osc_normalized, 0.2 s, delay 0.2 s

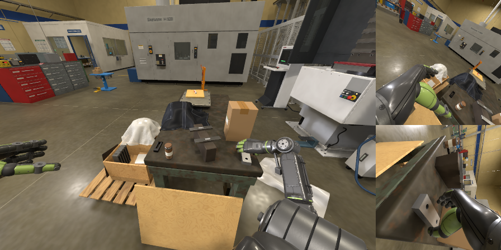R 312 -644 41, 40 -48 -78, 80 60 4, 67, tips 15 6 124, 21 87 125, 4 88 125, -12 88 122, -28 91 109. L 458 74 334, 27 -88 -40, -96 -29 -2, 96, tips 15 12 123, 21 -106 124, 4 -106 125, -13 -107 122, -28 -104 102. Camera 92 -56 540, 68 -52 -51, -61 -79 0

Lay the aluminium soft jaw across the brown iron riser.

[0.007, -0.006, -0.024, 0.000, 0.000, 0.000, 0.06, -0.004, 0.016, 0.001, 0.000, -0.058, 0.000, 0.000, -0.076, 0.000, 0.000, -0.068, 0.000, 0.001, -0.073, 0.003, 0.000, 0.000, 0.000, 0.000, 0.000, 0.000, -1.00, 0.000, 0.000, 0.000, 0.000, 0.000, 0.000, 0.000, 0.000, 0.000, 0.000, 0.000, 0.000, 0.000, 0.000, 0.000]
